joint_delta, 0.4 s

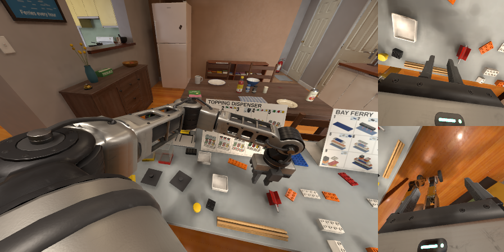R joints 103 78 -98 143 -84 91 -116, 271 -259 260, 0 0 -100, 0 -100 0, 110. L joints 75 19 -89 84 -104 85 101, 462 47 129, 0 0 -100, 58 -82 0, 32. Torso joints 473. Base. Head 45 38. Camera 101 61 579, 56 56 -61, 71 -71 0

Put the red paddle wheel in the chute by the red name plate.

R500500500500500500500500 L476322488295481468479500 B500500500
